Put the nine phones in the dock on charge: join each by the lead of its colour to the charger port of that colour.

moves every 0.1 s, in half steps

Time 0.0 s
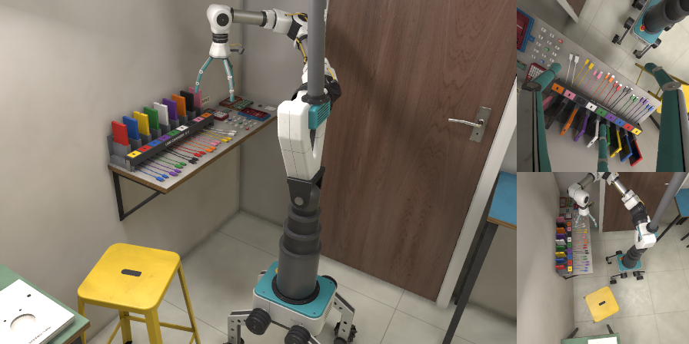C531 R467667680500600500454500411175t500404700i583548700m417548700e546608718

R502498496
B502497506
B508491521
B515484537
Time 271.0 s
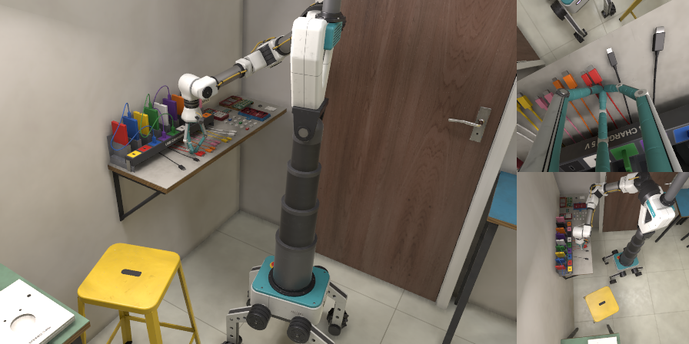C531 R439728664500600500400499492000t500493701i507504701m496502700e516634709

R504508498
R508498496
R514488492
R518478490
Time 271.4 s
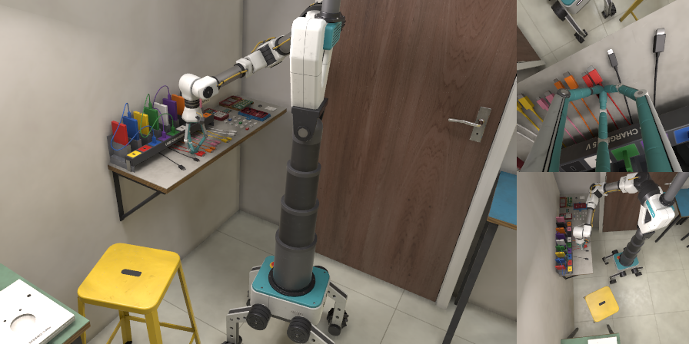C531 R440728664500600500400500493000t500495701i506505701m496502700e517634709

R518472488
R512478492
R506486494
hold
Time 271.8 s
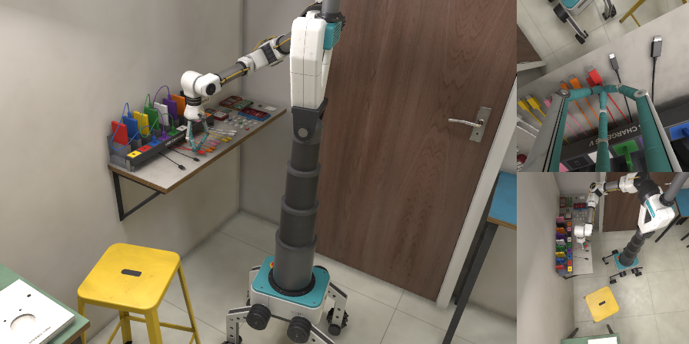C531 R442724663500600500400500493000t500495701i506505701m496502700e518633711

hold
hold
R492492488500510500500
R483486476500522500500
R467482457500536498500
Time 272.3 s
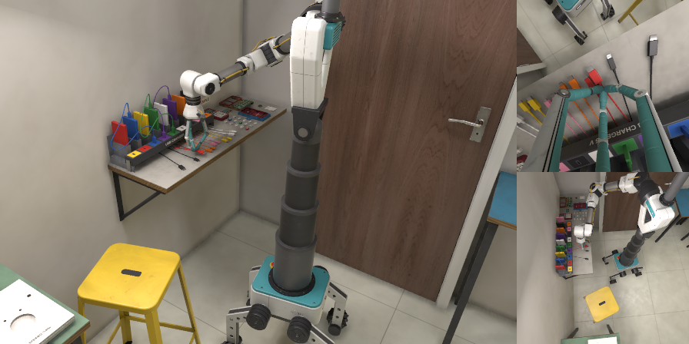C531 R441724662500600500400500495000t500495701i506505701m496502700e517634710

R455482445502544498500
R447490441502542500500e445514449
R445500443502534500500
R455510453500524502500
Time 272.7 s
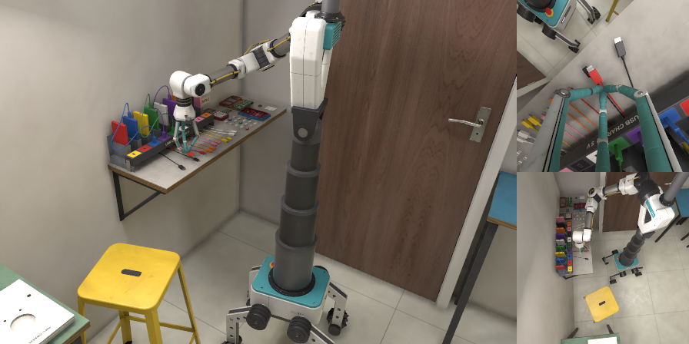C531 R432722653501600500402500521000t500495701i506505701m496502700e508636702

R469518465500516502500
R484526480
R494528492t500509497
R498520496t500505497i493495496m505496497
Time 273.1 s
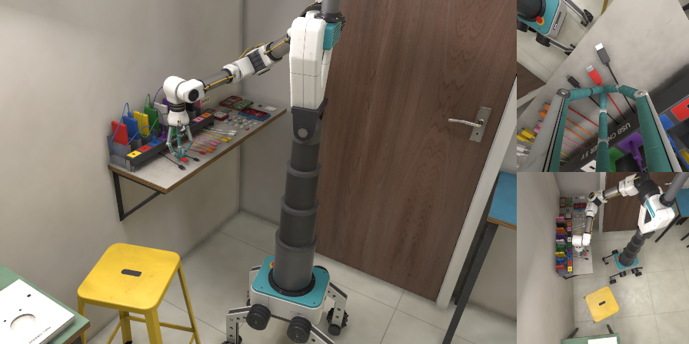C531 R428725648500600500404500528000t500495701i506505701m496502700e505639696

R500510498500500500500t500498499i500499498m498501499
Rt500493499i504501499m493504499
R502500498t500493500i505502499m492504500
Rm494503500
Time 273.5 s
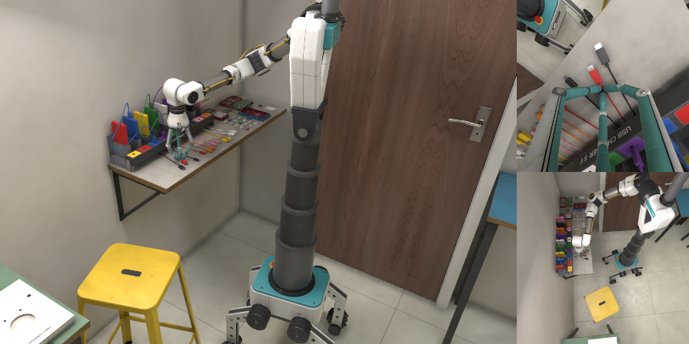C531 R428727648500600500404500528009t500489700i509505700m491505699e505639696

Rm498501500
hold
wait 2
R502478498
R506458500500498500500
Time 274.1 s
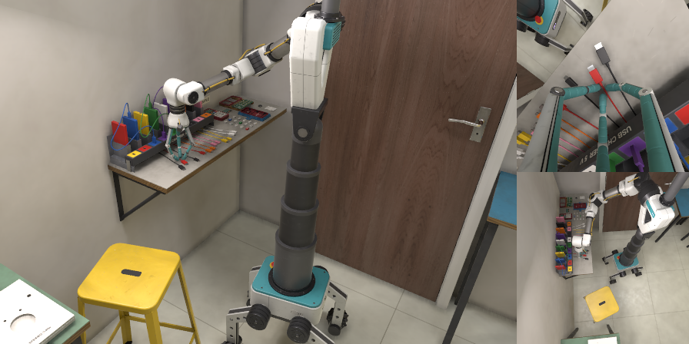C531 R428727648500600500404500528013t500487700i511507699m489506699e505639696

R528448509500486500500
R552454519500474500500
R564468521500468500500
R560482521500470500500
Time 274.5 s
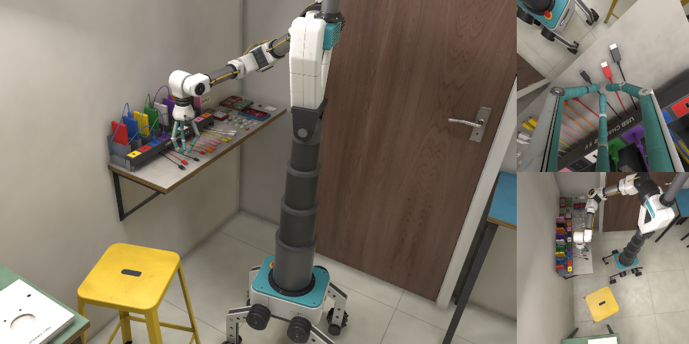C531 R434719651500600500401500517013t500487700i511507699m489506699e510636703

R540490513
R520496504500490498500
hold
hold
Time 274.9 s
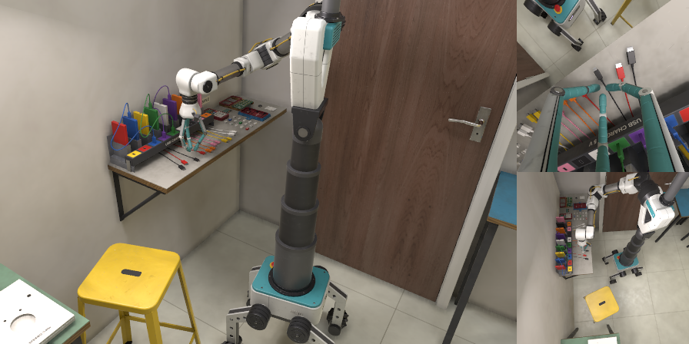C531 R439719653500600500400500508013t500487700i511507699m489506699e513635706

hold
hold
R500516498502502500500
R502534498502504502500e502508496
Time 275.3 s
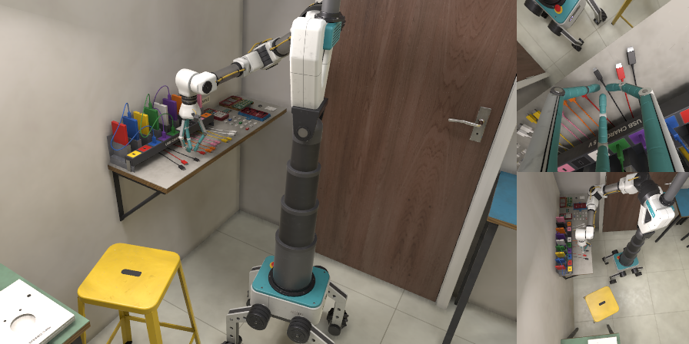C531 R439720653500600500400500508013t500487700i511507699m489506699e513635706

R502544498
R502540500
R502534498500502500500
R502528498
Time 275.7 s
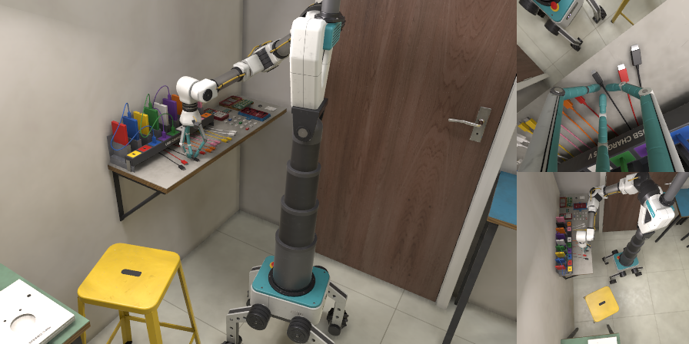C531 R440727653500600500400500510013t500487700i511507699m489506699e513637704

R502518498
hold
hold
Rt500503500i498499500m502499500
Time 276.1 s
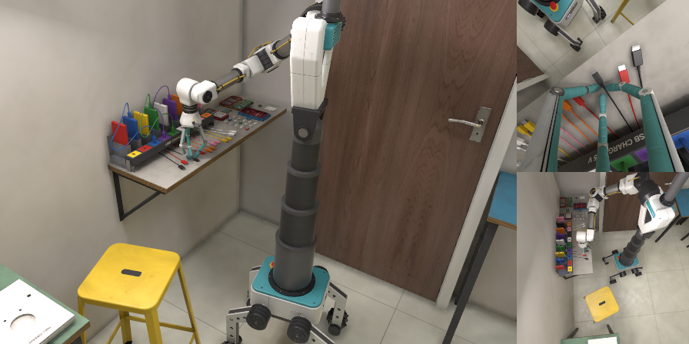C531 R439728653500600500401500510013t500487699i511507699m489506699e513638704

Rt500505500i496498500m504498500
hold
Rt500505500i496498500m504498500
Rt500505500i496498500m504498500
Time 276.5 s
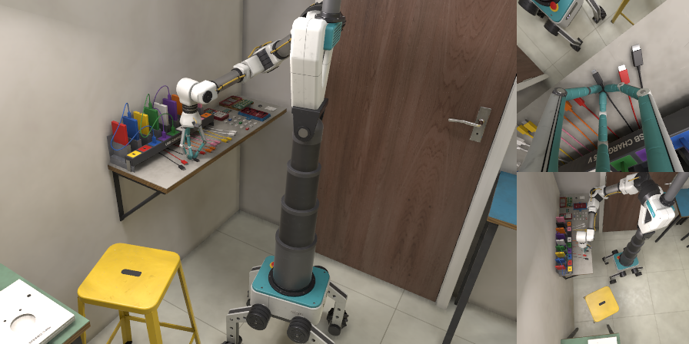C531 R440728653500600500401500510005t500491700i508505699m493504699e513638704

Rm504498500
Rt500505500i496497500m504498500
Rt500506500i495497500m505497500
hold
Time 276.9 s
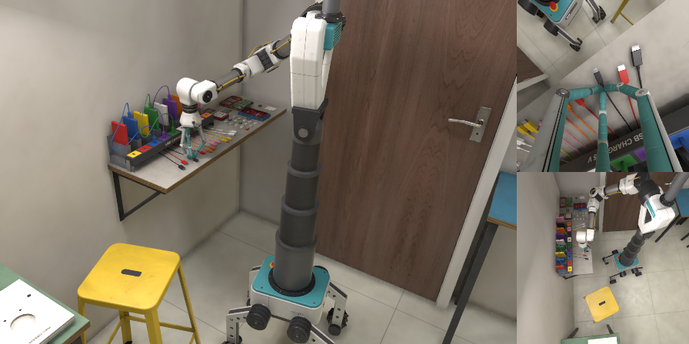C531 R439728653500600500401500510002t500494701i508504701m494503700e513638704

Rt500507499i494497499m506497499
Rt500507499i493496499m507496499
hold
Rt500507497i493496497m507496497
Rt500511496i488493495m512494495
R504508498
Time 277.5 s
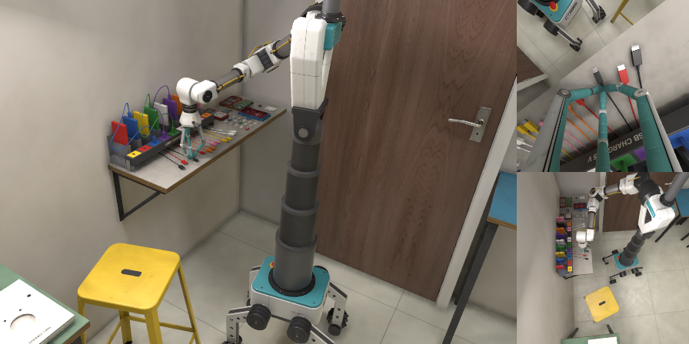C531 R439728653500600500401500510000t500495701i508504701m495503701e513638704

R508498496
R514488492
R516478490
R516472488i489494496m510493496
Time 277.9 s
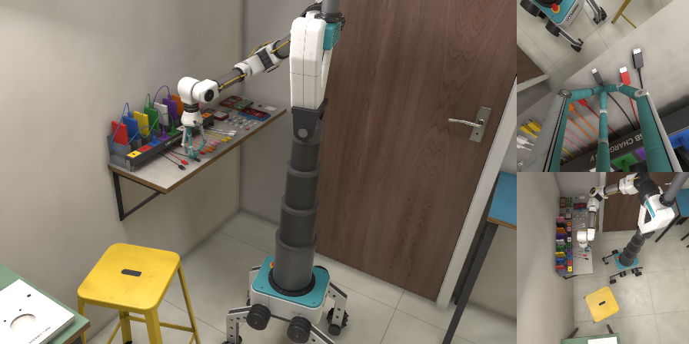C531 R441726652500600500401500510000t500496701i508505701m496504701e514638705

R510476492t500508497i490494496m509494496
R506486494
hold
hold
hold
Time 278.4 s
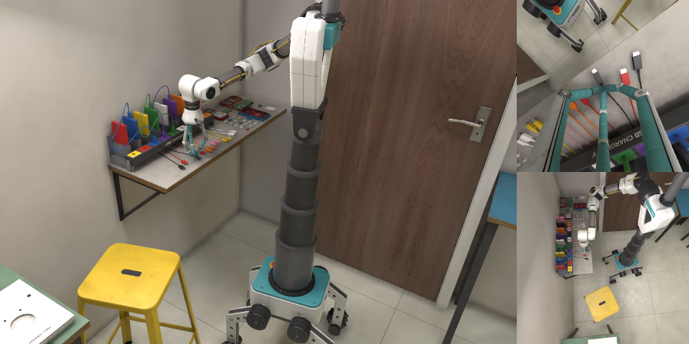C531 R442724652500600500401500510000t500496701i508505701m495504701e514637705

R504494516500490500500
R505490540500478500500
R510484570500466500500
R518482592500456500500
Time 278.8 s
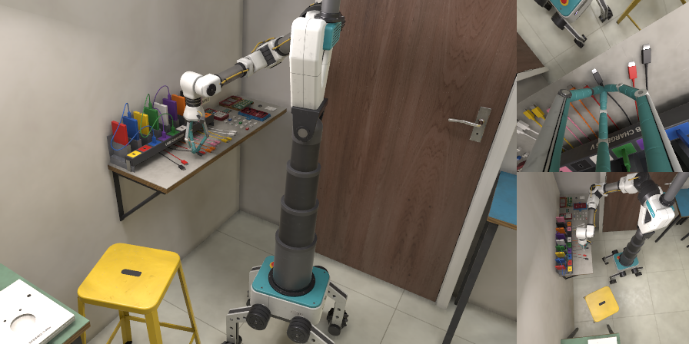C531 R443722659500600500400500497000t500496701i508505701m495504701e516635709

R530486603500452500500
R540492601500454500500e563452559
R556500581502468504500e573460556
R571506554504484508500
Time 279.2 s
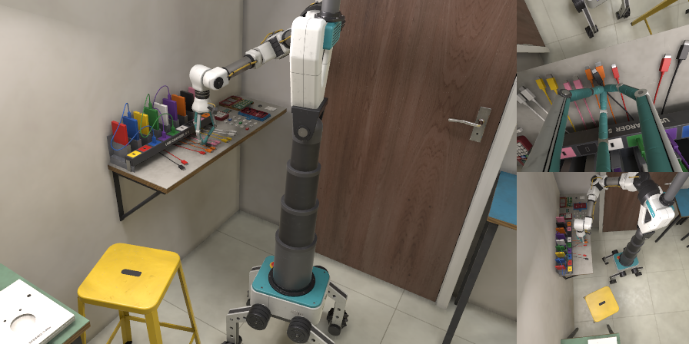C531 R450722675499600500404499474000t500496701i508505701m495504701e526627718

R580514510504506512500
R579516474506524516500
R573518450508534520500
R565520444509536524500
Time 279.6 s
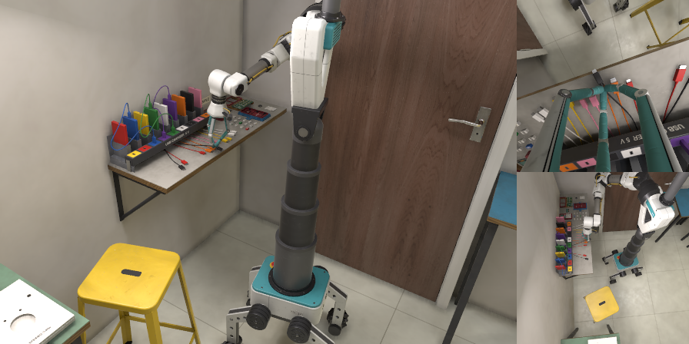C531 R462725673489599505402490485000t500496701i508505701m495504701e539628722

R555520447511530528500
R549520455513524532500
R547522461517516538500
R545526465521512543500
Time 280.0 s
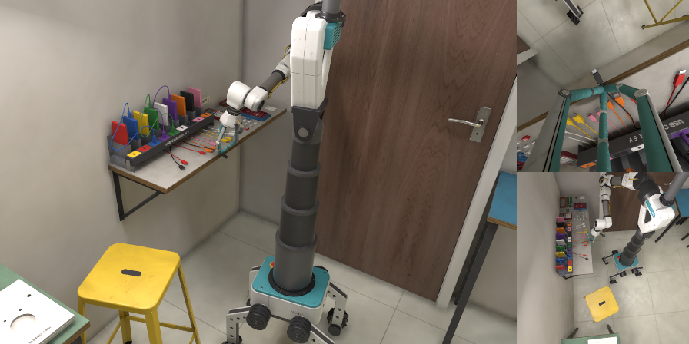C531 R469728666472595516404472497000t500496701i508505701m495504701e548636719

R545530467523510545500
R539534471523508547500e551552463
R524534481523506543500
R510532488519502536500
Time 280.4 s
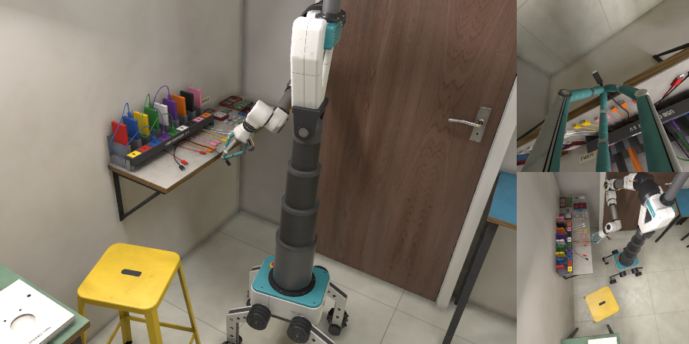C531 R474733663451582530414450496000t500496701i508505701m496504701e556646713

R502520494513500524500
R500510496
hold
hold
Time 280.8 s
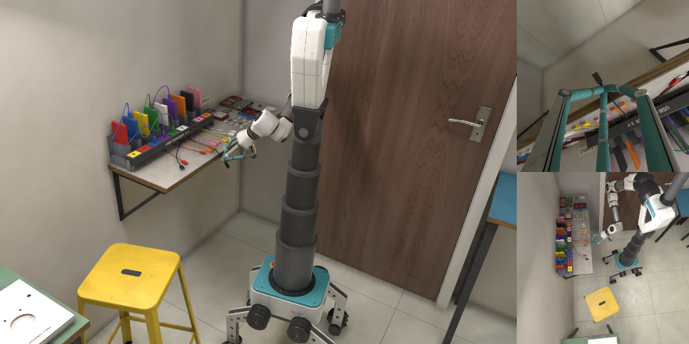C531 R473735663445577533418443494000t500496701i507504701m496504701e558649710

hold
hold
hold
R500498500
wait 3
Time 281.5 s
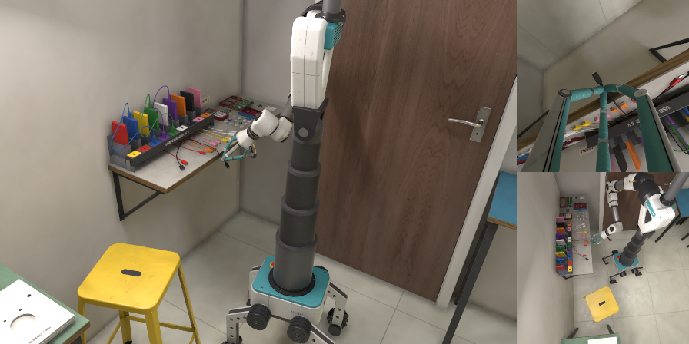C531 R473735663445577533418443494000t500496701i507504701m496504701e558649710

Rt500506498i492495497m507494497
Rt500499498i497498498m501498498
Rt500491499i504502499m493502499
Rt500489499i506504499m491504499
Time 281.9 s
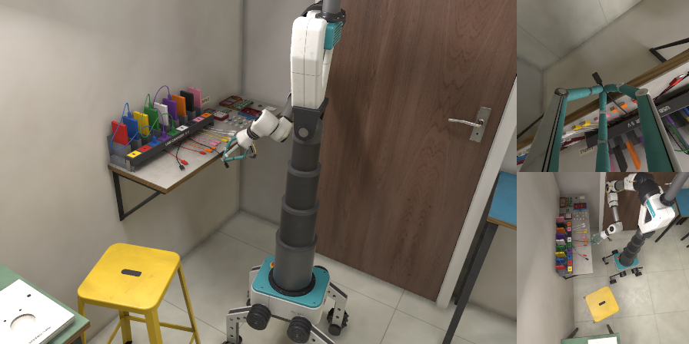C531 R473735663445577533418443494006t500491700i509505700m493504699e558649710

Rt500491500i507504499m491505500
Ri503502500m496503500
Rm499501500
hold
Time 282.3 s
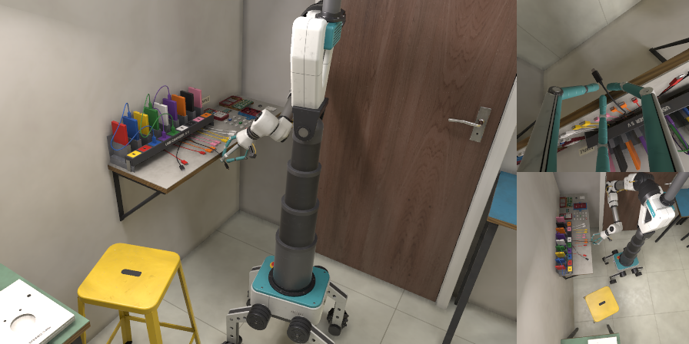C531 R473735663445577533418443494019t500484700i513508700m486508700e558649710

hold
hold
hold
hold
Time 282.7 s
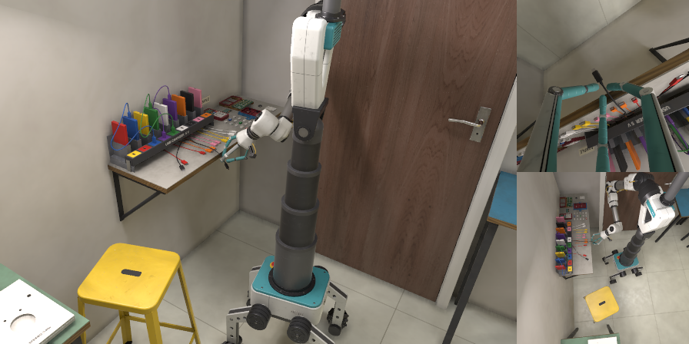C531 R473735663445577533418443494019t500484700i513508700m486508700e558649710

hold
hold
R498500498492506492500t500502500i498499500m502499500
R496500498484512482500t500505499i494497498m505497498
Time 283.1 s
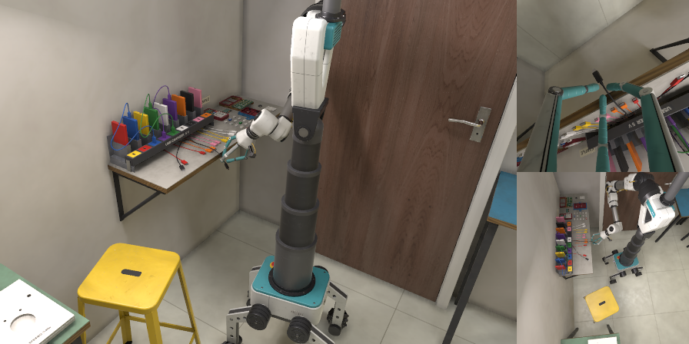C531 R473736663447578532416445496017t500485700i512507700m487507700e558649710

R490502496475520469500t500502500i499499500m502499500
R488502496469526459500
R486502496465536453500e448486509
R488500496463542451500
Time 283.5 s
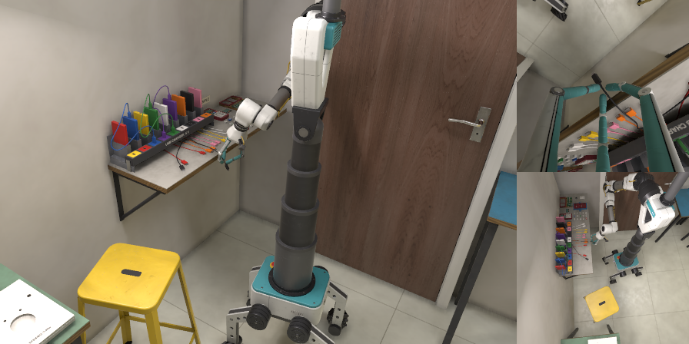C531 R472737663467591525408463515014t500487700i512506700m489507699e552648711

R488498496465546453500
R490496498469546457500
R492496498477540463500
R496496498483532472500t500503500i497499500m502499500
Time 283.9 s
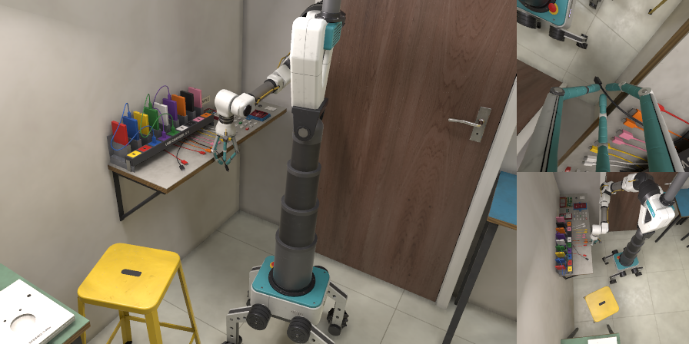C531 R472738662498599511411494546014t500487700i512506700m489507700e543647710

R498496498488520482500t500505500i495498500m504497500
Rt500505500i495497500m504497500
Rt500505500i495497500m504497500
Rt500505500i495497500m505498500
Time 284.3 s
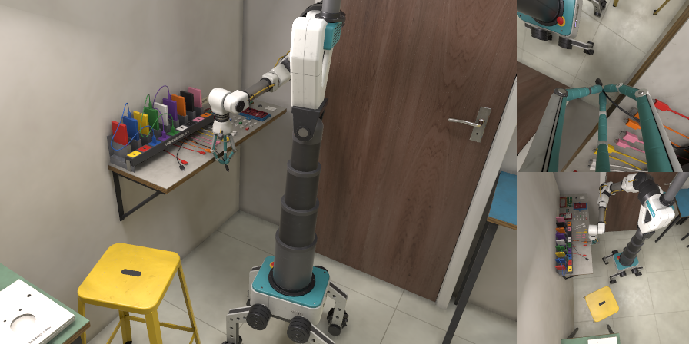C531 R473738662505600507414501552003t500492700i507504700m493504700e541647710

Rt500506500i495497500m505498500
Rt500507499i494496499m505497499
Rt500508499i493495499m506496499
Rt500504498i496497498m507496498
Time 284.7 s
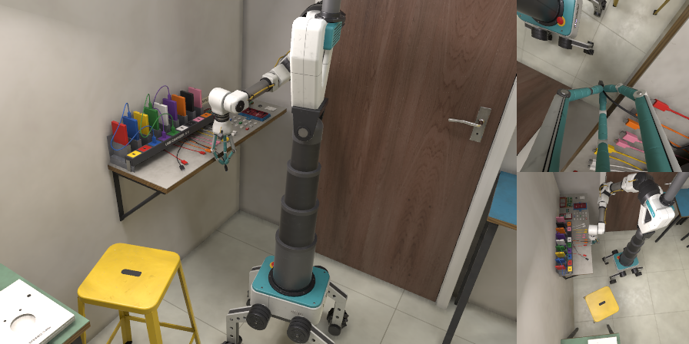C531 R473738662505600507414501552002t500494701i506504702m493504701e541647710

Rm508496498
Rt500508497i492494496m507496497
Rt500512496i486492494m512493495
Rt500514496i483490493m514492494
